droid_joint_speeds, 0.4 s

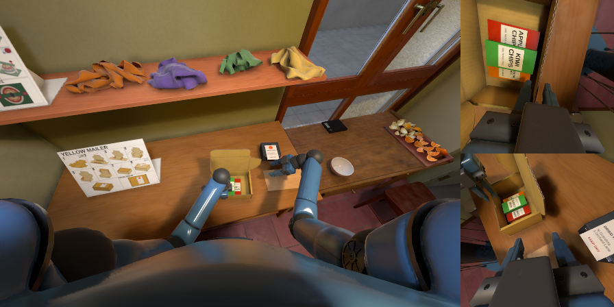R joints 23 12 85 44 -104 -90, 506 -235 160, 12 68 -72, 97 -22 -5, 60. L joints -30 0 99 0 -99 -58, 389 36 88, 0 0 -100, -100 -2 0, 26. Torso joints 819. Base. Head 0 56. Camera 102 -2 913, 56 0 -83, 0 -100 0

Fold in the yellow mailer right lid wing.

[-0.18, 0.82, -1.35, 0.01, 0.17, -0.71, 0.37, -0.04, 0.02, -0.17, -0.03, 0.13, 0.03, 0.72, 0.000, 0.000, 0.000, 0.000, 0.00, 0.00]
